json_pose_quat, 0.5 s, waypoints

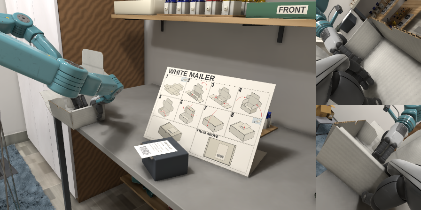R 510 -97 821, 6 13 -99, -1 99 13, 3, tips 16 49 120, 23 66 124, 4 68 123. L 485 48 829, 13 1 -99, -12 99 -1, 30, tips 15 -25 125, 21 -69 126, 4 -70 125. Base. Camera 27 -1091 1269, 60 73 -33, 77 -63 2
{"right": {"position": [0.510, -0.097, 0.821], "rotation": [0.032, -0.004, 0.997, 0.066], "gripper": 0.003, "thumb": [0.016, 0.049, 0.120], "index": [0.023, 0.066, 0.124], "middle": [0.004, 0.068, 0.123]}, "left": {"position": [0.485, 0.048, 0.829], "rotation": [0.067, -0.060, 0.996, -0.002], "gripper": 0.030, "thumb": [0.015, -0.025, 0.125], "index": [0.021, -0.069, 0.126], "middle": [0.004, -0.070, 0.125]}, "base": [0.000, 0.000, 0.000]}

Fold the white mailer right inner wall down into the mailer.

{"right": {"rotation": [0.031, -0.004, 0.997, 0.068], "gripper": 0.000, "thumb": [0.018, 0.069, 0.110], "index": [0.020, 0.044, 0.114], "middle": [0.005, 0.052, 0.115]}, "left": {"position": [0.484, 0.048, 0.808], "rotation": [0.069, -0.060, 0.996, -0.002], "thumb": [0.015, -0.024, 0.125]}}
